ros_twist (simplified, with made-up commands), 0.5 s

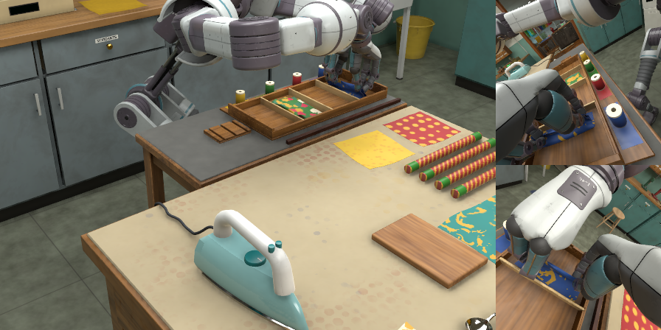R 589 -89 47, -8 -11 -99, 52 84 -13, 0, tips 22 53 150, 29 69 154, 6 65 152. L 495 -32 45, -13 -10 -99, 52 84 -15, 0, tips 21 -51 152, 32 -66 155, 6 -63 153. Base. Camera 762 -1879 808, -25 82 -51, 96 29 0

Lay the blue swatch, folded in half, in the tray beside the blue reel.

right_twist: {linear: {x: 0.013, y: 0.017, z: -0.013}, angular: {x: 0.00, y: 0.00, z: 0.00}}
right_gripper: {position: 0.000}
right_thumb: {thumb_x: 0.000, thumb_y: 0.000, thumb_z: 0.000}
right_index: {index_x: 0.000, index_y: 0.000, index_z: 0.000}
right_middle: {middle_x: 0.000, middle_y: 0.000, middle_z: 0.000}
left_twist: {linear: {x: 0.012, y: 0.018, z: -0.008}, angular: {x: 0.00, y: 0.00, z: 0.00}}
left_gripper: {position: 0.000}
left_thumb: {thumb_x: 0.000, thumb_y: 0.000, thumb_z: 0.000}
left_index: {index_x: 0.000, index_y: 0.000, index_z: 0.000}
left_middle: {middle_x: 0.000, middle_y: 0.000, middle_z: 0.000}
cmd_vel: {linear: {x: 0.000, y: 0.000}, angular: {z: 0.000}}
